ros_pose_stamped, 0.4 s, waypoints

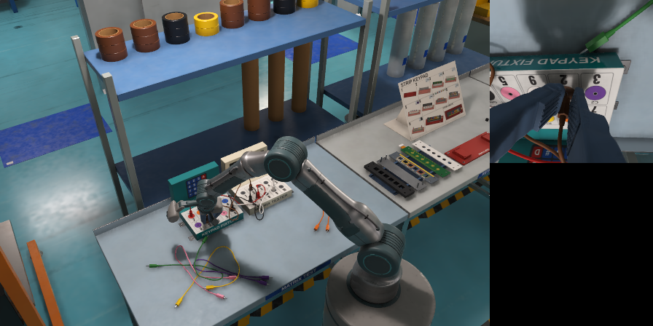R 655 280 64, 38 -10 -92, 37 93 5, 10. Base. Camera -483 817 1347, 65 -42 -63, -57 -82 -3
pose: {position: {x: 0.6547, y: 0.2801, z: 0.0639}, orientation: {x: 0.191, y: 0.961, z: -0.011, w: 0.199}}
gripper: {position: 0.0103}
base: {forward: 0.0000, left: 0.0000, turn_left: 0.000}

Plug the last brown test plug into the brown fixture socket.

pose: {position: {x: 0.6547, y: 0.2801, z: 0.0539}, orientation: {x: 0.190, y: 0.961, z: -0.014, w: 0.202}}
gripper: {position: 0.0000}
base: {forward: 0.0000, left: 0.0001, turn_left: 0.000}
